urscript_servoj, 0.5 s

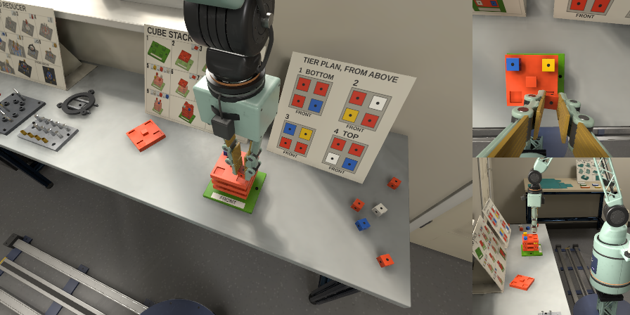R joints 9 18 134 -3 28 1, 531 -93 152, 1 -3 -100, -13 -99 3, 21. Torso joints 28. Camera 247 -213 619, 53 26 -81, 38 -92 -4
servoj([0.1648, 0.3102, 2.3315, -0.0562, 0.4895, 0.0116])
rq_move(224)
set_torso([0.028])

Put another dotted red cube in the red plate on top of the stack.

servoj([0.0471, 0.3144, 2.3485, -0.0128, 0.4817, -0.0327])
rq_move(238)
